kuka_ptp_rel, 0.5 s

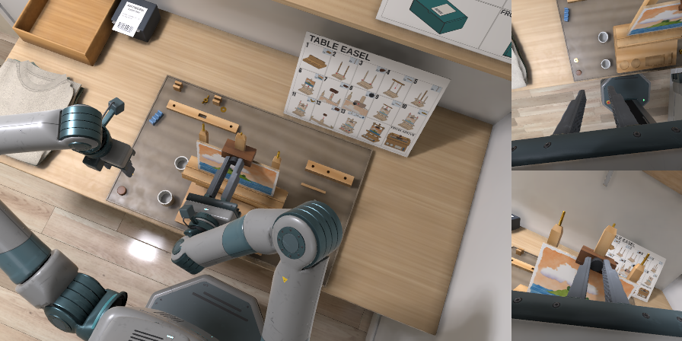R joints 133 -6 -113 136 -130 100 127, 530 68 304, 97 7 -23, 14 -95 29, 23. L joints 151 56 -113 122 132 -98 66, 389 298 366, 0 0 -100, 7 -100 0, 44. Torso joints 613. Camera 235 -135 1455, 25 12 -96, 43 -90 0

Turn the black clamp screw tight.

R: PTP_REL {A1 -1.68, A2 0.68, A3 1.37, A4 0.04, A5 -0.39, A6 1.58, A7 14.54}
R: GRIP(0.0)
L: PTP_REL {A1 0.02, A2 0.09, A3 -0.01, A4 0.09, A5 -0.02, A6 0.01, A7 0.02}
